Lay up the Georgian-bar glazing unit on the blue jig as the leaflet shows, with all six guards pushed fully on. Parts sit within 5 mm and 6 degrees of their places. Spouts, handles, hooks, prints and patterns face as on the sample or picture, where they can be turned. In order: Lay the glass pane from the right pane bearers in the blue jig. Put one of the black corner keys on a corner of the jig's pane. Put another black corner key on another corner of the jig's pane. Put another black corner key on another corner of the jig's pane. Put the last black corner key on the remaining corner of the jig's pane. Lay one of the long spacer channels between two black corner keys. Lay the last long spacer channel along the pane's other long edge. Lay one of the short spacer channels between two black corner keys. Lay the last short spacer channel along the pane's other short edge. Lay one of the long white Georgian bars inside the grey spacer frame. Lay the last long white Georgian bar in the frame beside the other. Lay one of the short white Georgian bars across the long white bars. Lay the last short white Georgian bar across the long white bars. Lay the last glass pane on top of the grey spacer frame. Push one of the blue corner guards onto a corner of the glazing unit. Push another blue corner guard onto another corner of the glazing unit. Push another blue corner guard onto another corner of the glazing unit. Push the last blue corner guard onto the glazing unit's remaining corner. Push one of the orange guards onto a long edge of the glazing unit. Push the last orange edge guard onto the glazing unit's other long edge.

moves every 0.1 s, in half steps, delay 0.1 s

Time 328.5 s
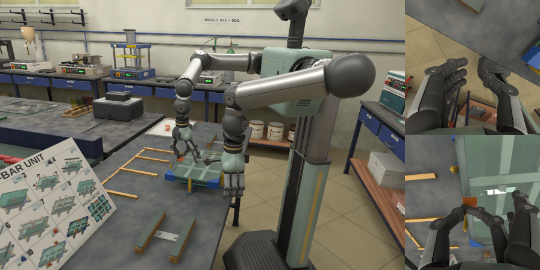C520 R480625514498600500596501472000t500484646i523579645m500495640r477578645e500525581 L528615430500600500485500599021t500520645i523482647m500482647r477482647e584515393

Rt500527485
Rm500484486
R510496500t500525485m500485487r500501500
R510494500t500516491i500508496m500496495r500509496
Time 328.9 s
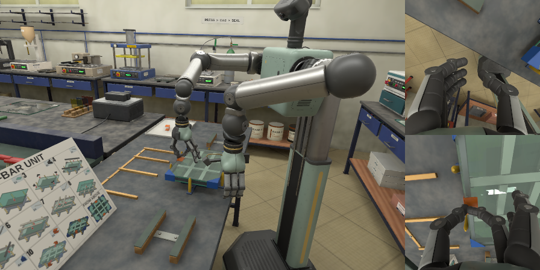C520 R480625515499600500596501472000t500485646i523579645m500496639r477578645e500525581 L527615430500600500485500599021t500520645i523482647m500482647r477482647e584515393

R507488500t500501498i500517489m500513504r500517491
R504480501t500492500i500516490m500523507r500514492
R497478505i500513491r500513491e501478498
R497482505t500491502i500510492m500514504r500508494
